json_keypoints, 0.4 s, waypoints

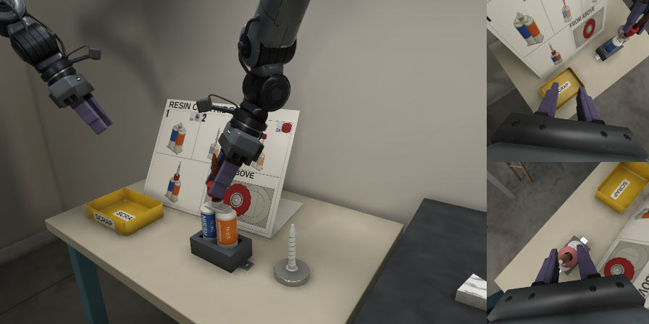R 411 16 961, -39 32 -86, 63 78 0, 35. L 371 329 1051, 35 -35 -87, -70 -71 0, 36. Base. Camera -12 -398 1234, 73 59 -36, 62 -79 -4
{"right": {"points": [457.5, -22.0, 1064.6, 393.4, -5.5, 960.8, 427.9, 37.3, 960.9]}, "left": {"points": [328.4, 371.3, 1154.9, 351.0, 309.1, 1050.9, 390.5, 348.9, 1050.8]}, "base": [0.0, 0.0, 0.000]}

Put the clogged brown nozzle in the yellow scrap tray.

{"right": {"points": [457.7, -22.3, 1092.5, 404.5, 7.8, 988.7, 417.1, 23.4, 988.7]}, "left": {"points": [328.5, 371.1, 1154.9, 351.0, 308.8, 1051.0, 390.6, 348.7, 1050.9]}}
